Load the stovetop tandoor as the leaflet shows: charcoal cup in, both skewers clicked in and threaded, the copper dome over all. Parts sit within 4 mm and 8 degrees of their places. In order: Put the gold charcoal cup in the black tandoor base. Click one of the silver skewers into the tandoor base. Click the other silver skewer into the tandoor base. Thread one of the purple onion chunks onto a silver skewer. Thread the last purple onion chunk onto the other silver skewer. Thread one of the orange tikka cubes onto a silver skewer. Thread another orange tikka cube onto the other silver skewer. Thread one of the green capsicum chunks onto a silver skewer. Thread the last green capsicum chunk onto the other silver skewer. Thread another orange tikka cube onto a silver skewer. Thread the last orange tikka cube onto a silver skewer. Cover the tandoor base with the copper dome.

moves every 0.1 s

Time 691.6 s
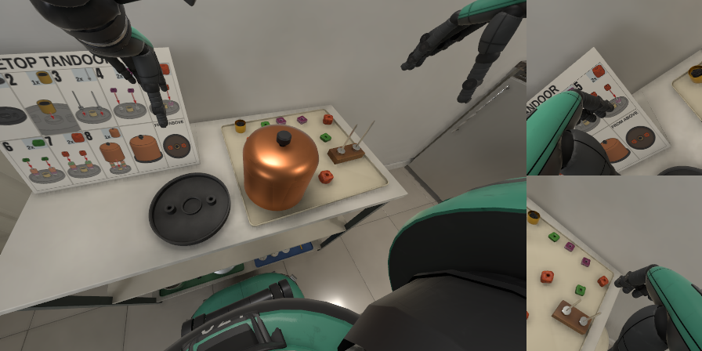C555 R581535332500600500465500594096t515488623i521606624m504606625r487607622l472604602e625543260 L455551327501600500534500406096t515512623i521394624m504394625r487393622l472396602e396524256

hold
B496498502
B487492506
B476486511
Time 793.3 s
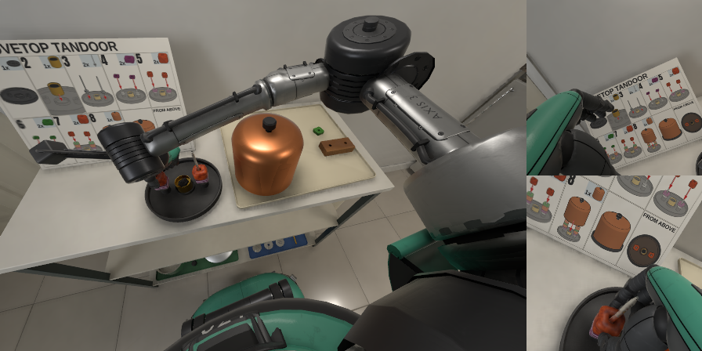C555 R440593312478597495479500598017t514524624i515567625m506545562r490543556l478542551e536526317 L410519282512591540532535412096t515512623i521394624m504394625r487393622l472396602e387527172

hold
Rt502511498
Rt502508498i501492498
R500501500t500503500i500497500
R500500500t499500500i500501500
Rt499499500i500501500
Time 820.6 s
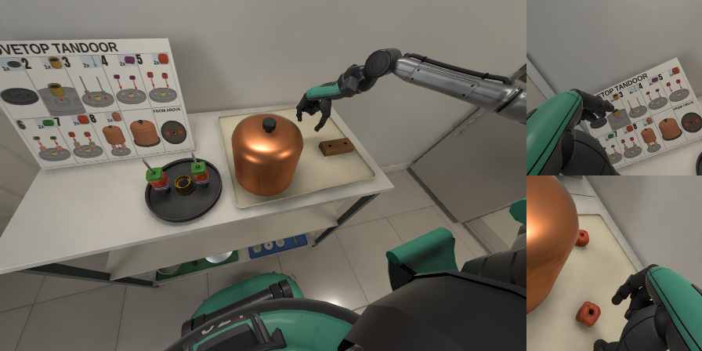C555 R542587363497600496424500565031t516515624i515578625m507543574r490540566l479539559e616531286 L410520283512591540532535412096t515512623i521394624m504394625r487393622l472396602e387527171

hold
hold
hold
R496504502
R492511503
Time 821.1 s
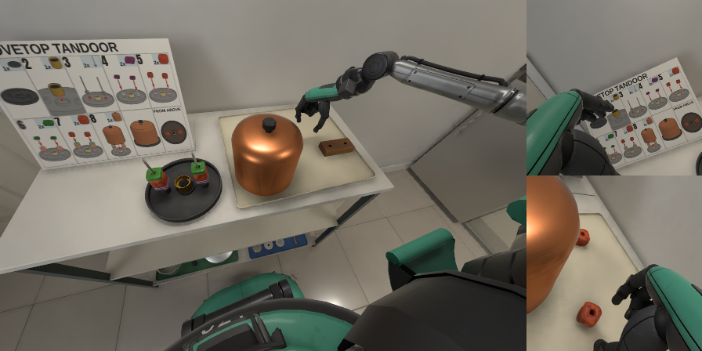C555 R541588364497600496424500565031t516515624i515578625m507543574r490540566l479539559e616531286 L410520283512591540532535412096t515512623i521394624m504394625r487393622l472396602e387527171

R487520505
R484527507500501500500
R487530505
R493527503
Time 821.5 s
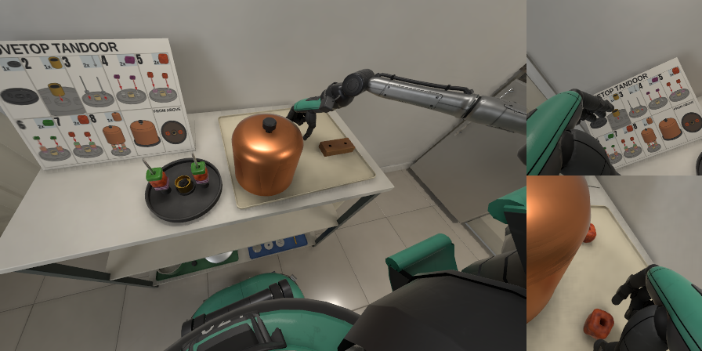C555 R536599366497600496425500566031t516515624i515578625m507543574r490540566l479539559e612533291 L410520283512591540532535412096t515512623i521394624m504394625r487393622l472396602e387527171

R498521501
R500515500
R501508499
hold
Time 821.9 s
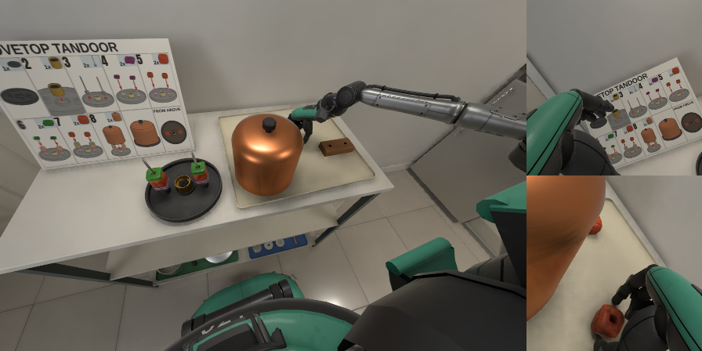C555 R535605366497600496425500566031t516515624i515578625m507543574r490540566l479539559e611535293 L410520283512591540532535412096t515512623i521394624m504394625r487393622l472396602e387527171

hold
R500499500t500503500i500497500
Rt500505500i500495500
R500498500
Rt499505500i500496500
Rt499504500i500496500
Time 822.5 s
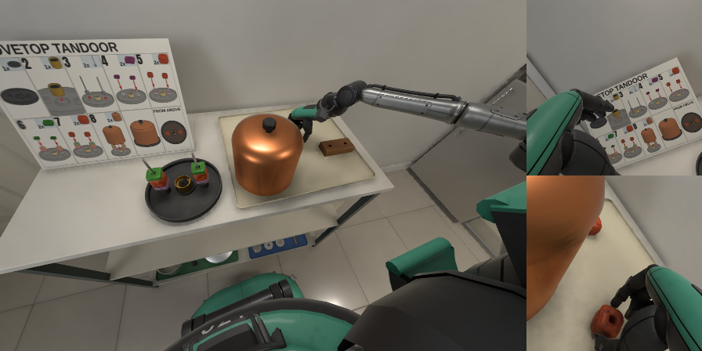C555 R535605366497600496425500566024t515520625i515573625m507543574r490540566l479539559e611535293 L410520283512591540532535412096t515512623i521394624m504394625r487393622l472396602e387527171

R500500500t500504500i500496500
Rt500504500i500496500
Rt500502500i500496500
Rt500503499i500498499
R500499500t501507498i501494498m500500498r500500498l500500499
R500494500t501512497i501490497m500500497r500500497l500500497
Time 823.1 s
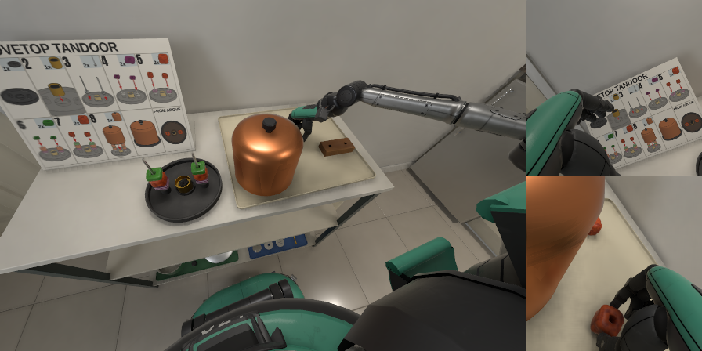C555 R535605366497600496425500566018t515523624i515570625m507544574r490540566l479539559e611535293 L410520283512591540532535412096t515512623i521394624m504394625r487393622l472396602e387527171

R500487500i501490498m500500497
R500475499m500500497r500500497l501500497
R500463499m500500497r500500497l501501498
R500452500m500500497l501501498
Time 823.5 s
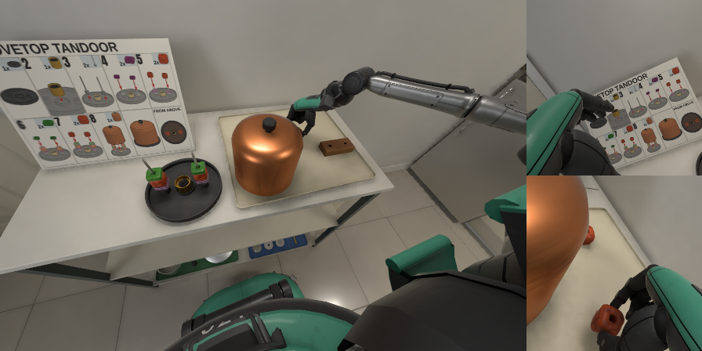C555 R535595366497600496425500566017t515525624i515569625m507544570r490540562l479540556e612533291 L410520283512591540532535412096t515512623i521394624m504394625r487393622l472396602e387527171

R500447500m500500497r500500497l500500498
R498445499
R493446497499501500500t500509498m500500497r500501497l500500498e497488504
R481451495499503500500e492487510
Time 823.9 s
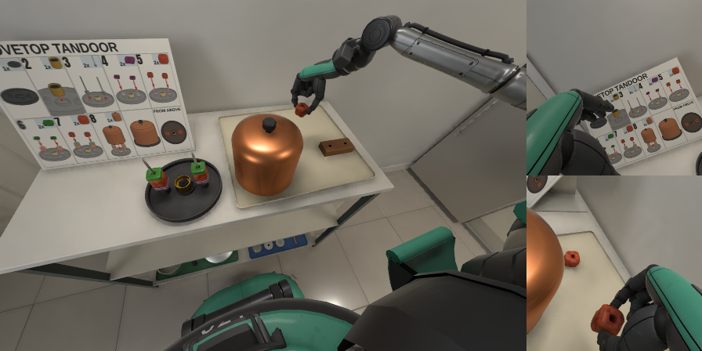C555 R534572365496600496425500566017t515525624i515569625m507544566r490540559l479540553e612529291 L410520283512591540532535412096t515512623i521394624m504394625r487393622l472396602e387527171

R469458493500505500500m500500497l500501498e487488515
R457473491500507500500e483490519
R450485490500508500500m500501498r499501499l500501499
R447496489500509499500
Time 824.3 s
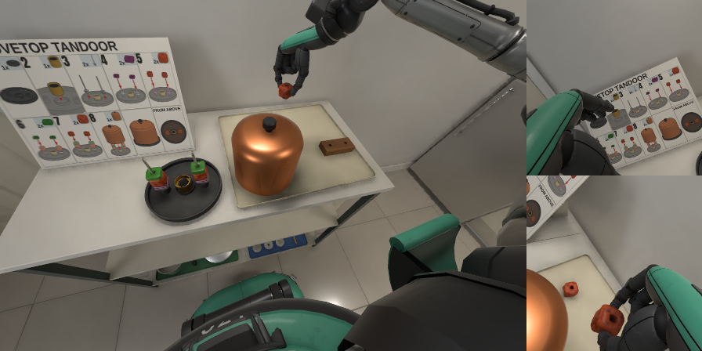C555 R517559362496600496432500573017t515525624i515569625m507544563r490541557l478541552e605524299 L410519282512591540532535412096t515512623i521394624m504394625r487393622l472396602e387527171

R447500488500509500500
R447503484500509500500r500501499l500501499
R448503481500510500500
R450503478501510500500e464489519
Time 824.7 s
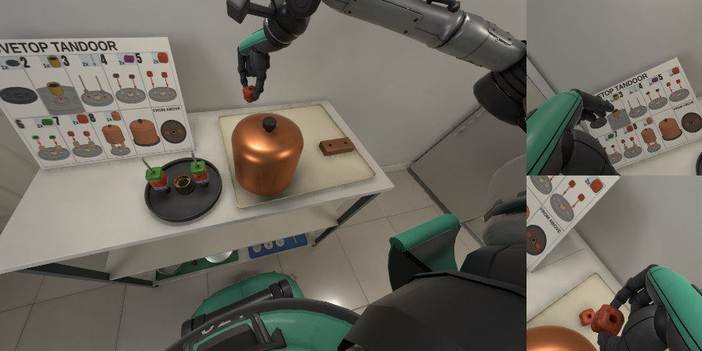C555 R494559355496600497443501582017t515525624i515569625m507545563r490542556l478542551e591521309 L410519282512591540532535412096t515512623i521394624m504394625r487393622l472396602e387527171

R452503474501510500500
R454502469500509501500
R456504466500509501500
R459504464500510500500e458491510
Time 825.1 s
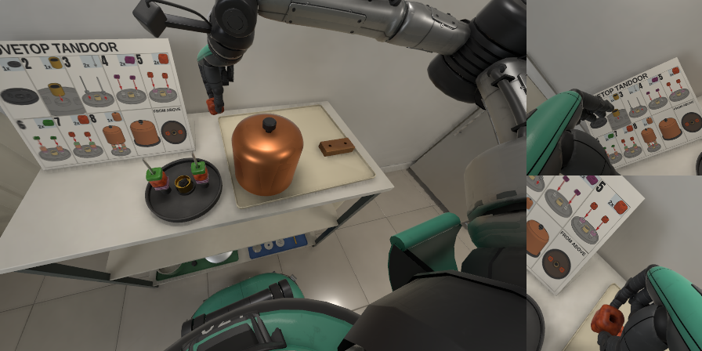C555 R474561343495600498455500589017t515525624i515569625m507545563r490542556l478542551e574518316 L410520283512591540532535412096t515512623i521394624m504394625r487393622l472396602e387527171

R462504461500510500500e455490507
R463502459500509500500e453491504
R465503458500509500500e451493501
R468503461500508500500e454494498
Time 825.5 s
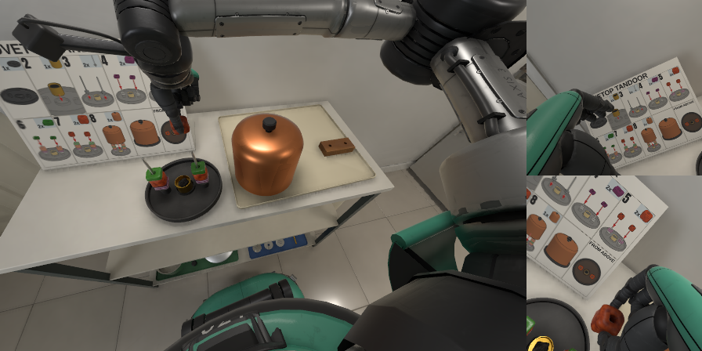C555 R458563325495600498468500595017t515525624i515569625m507545563r490542556l478542551e553514318 L410520282512591540532535412096t515512623i521394624m504394625r487393622l472396602e387527171

R471502466500507500500e457495495
R479502475500505500500e468497495
R488501485500503500500
R495501493
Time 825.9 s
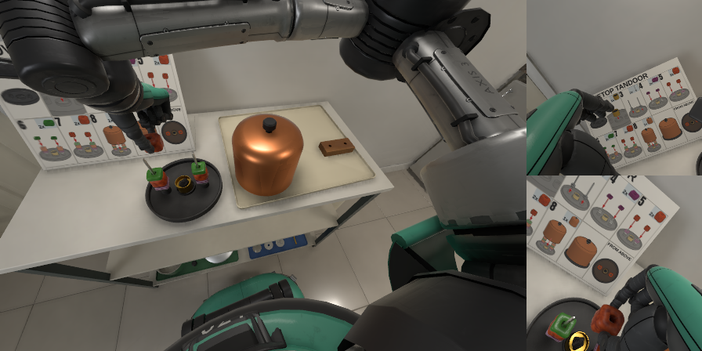C555 R448564314495600499475500597017t515525624i515569625m507545563r490542556l478542551e540513316 L410520283512591540532535412096t515512623i521394624m504394625r487393622l472396602e387527171

R499499498
hold
hold
R494501499
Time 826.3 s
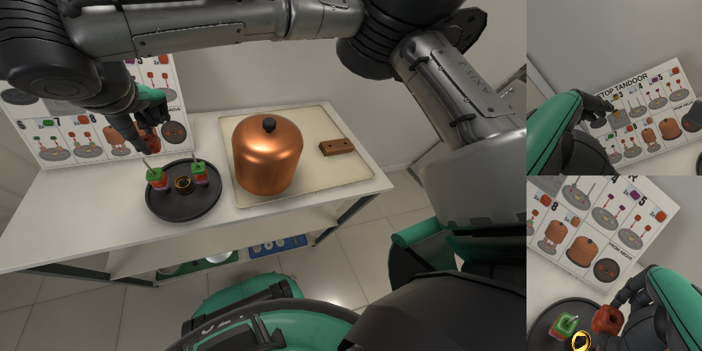C555 R448564313495600499475500597017t515525624i515569625m507545563r490542556l478542551e539513315 L410520283512591540532535412096t515512623i521394624m504394625r487393622l472396602e387527171

R487503497
R483507496
R483511496500499500500
R489513497
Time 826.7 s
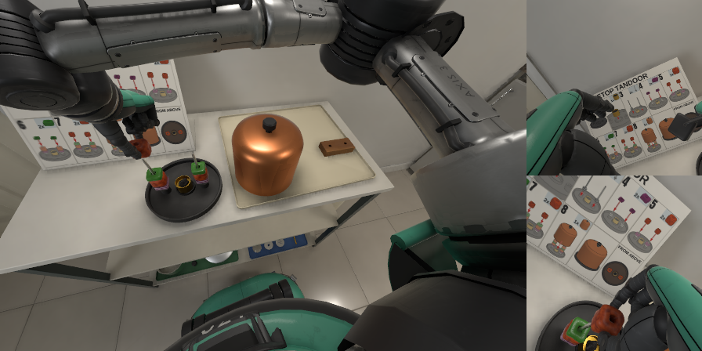C555 R442567312495600499475500597017t515525624i515569625m507545563r490542556l478542551e533514314 L410520283512591540532535412096t515512623i521394624m504394625r487393622l472396602e387527171

R496514499
R500515500
R500518500e500505501
R500523500
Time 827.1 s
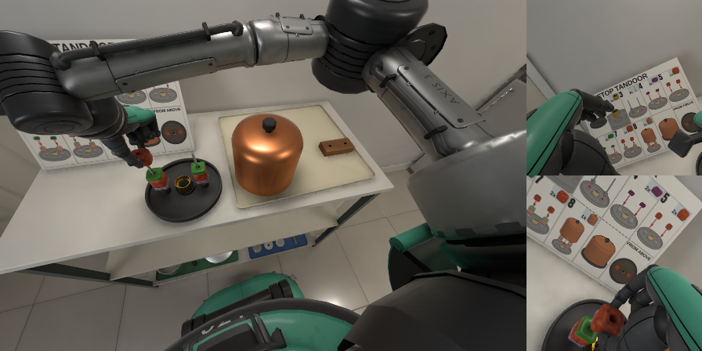C555 R440574312495600499474500597017t515525624i515569625m507545563r490542556l478542551e531517314 L410520283512591540532535412096t515512623i521394624m504394625r487393622l472396602e387527171

R500525500
R500521500
R500514500
R500507499
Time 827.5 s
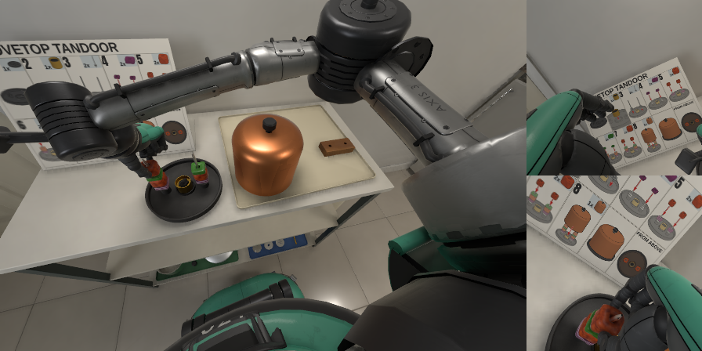C555 R440583312495600499474500597017t515525624i515569625m507545563r490542556l478542551e530521315 L410520283512591540532535412096t515512623i521394624m504394625r487393622l472396602e387527171

hold
R500500500
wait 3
Rt501505499i501495499
R500499500t500501500i500499500
Rt500499500i500501500
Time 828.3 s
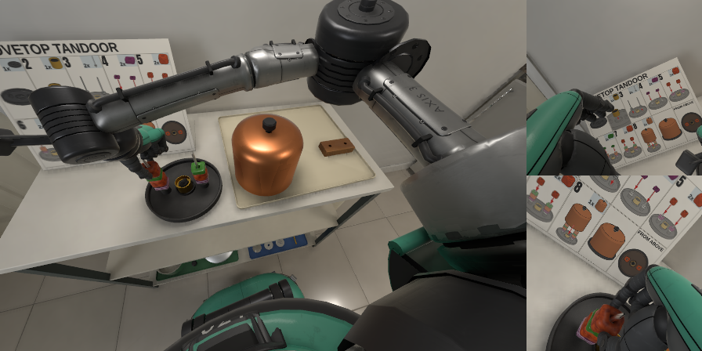C555 R440583312495600499474500597018t515524624i515570625m507545563r490542556l478542551e530522315 L410520283512591540532535412096t515512623i521394624m504394625r487393622l472396602e387527171

R500499500t500498500i500502500
R501494500t500498500i500502500
R501487500t500498500i500503500
R500476500t500494500i500506500m500499504r500500503l500498503
